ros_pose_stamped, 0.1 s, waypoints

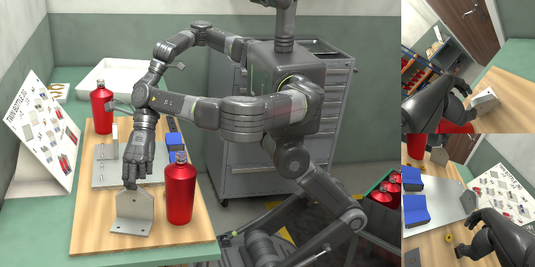R 442 -196 134, 0 0 -100, 77 64 0, 40, tips 15 19 124, 24 74 125, 6 74 125, -10 40 66, -21 39 59. L 517 290 147, 0 0 -100, -32 -95 0, 34, tips 15 -22 124, 23 -71 126, 6 -71 125, -10 -40 66, -21 -39 60. Base. Camera 545 1196 762, -19 -87 -46, -98 19 5
right_pose: {position: {x: 0.4419, y: -0.1956, z: 0.1339}, orientation: {x: 0.425, y: 0.905, z: 0.002, w: 0.000}}
right_gripper: {position: 0.0402}
right_thumb: {thumb_x: 0.0154, thumb_y: 0.0190, thumb_z: 0.1243}
right_index: {index_x: 0.0238, index_y: 0.0742, index_z: 0.1250}
right_middle: {middle_x: 0.0065, middle_y: 0.0742, middle_z: 0.1255}
right_ring: {ring_x: -0.0098, ring_y: 0.0404, ring_z: 0.0659}
right_little: {little_x: -0.0210, little_y: 0.0390, little_z: 0.0594}
left_pose: {position: {x: 0.5173, y: 0.2903, z: 0.1471}, orientation: {x: -0.987, y: 0.162, z: 0.000, w: 0.001}}
left_gripper: {position: 0.0341}
left_thumb: {thumb_x: 0.0154, thumb_y: -0.0223, thumb_z: 0.1242}
left_index: {index_x: 0.0234, index_y: -0.0715, index_z: 0.1258}
left_middle: {middle_x: 0.0060, middle_y: -0.0713, middle_z: 0.1253}
left_ring: {ring_x: -0.0097, ring_y: -0.0404, ring_z: 0.0658}
left_little: {little_x: -0.0213, little_y: -0.0391, little_z: 0.0596}
base: {forward: 0.0000, left: 0.0000, turn_left: 0.000}

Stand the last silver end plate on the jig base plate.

right_pose: {position: {x: 0.4413, y: -0.1960, z: 0.1342}, orientation: {x: 0.427, y: 0.904, z: 0.004, w: 0.004}}
right_gripper: {position: 0.0404}
right_index: {index_x: 0.0238, index_y: 0.0743, index_z: 0.1250}
right_middle: {middle_x: 0.0064, middle_y: 0.0755, middle_z: 0.1248}
right_ring: {ring_x: -0.0099, ring_y: 0.0405, ring_z: 0.0657}
right_little: {little_x: -0.0208, little_y: 0.0389, little_z: 0.0594}
left_pose: {position: {x: 0.5165, y: 0.2906, z: 0.1243}, orientation: {x: -0.986, y: 0.165, z: 0.000, w: 0.001}}
left_gripper: {position: 0.0342}
left_thumb: {thumb_x: 0.0155, thumb_y: -0.0221, thumb_z: 0.1242}
left_index: {index_x: 0.0234, index_y: -0.0716, index_z: 0.1258}
left_middle: {middle_x: 0.0060, middle_y: -0.0715, middle_z: 0.1254}
left_ring: {ring_x: -0.0098, ring_y: -0.0406, ring_z: 0.0657}
left_little: {little_x: -0.0211, little_y: -0.0391, little_z: 0.0597}
base: {forward: 0.0001, left: 0.0005, turn_left: -0.001}
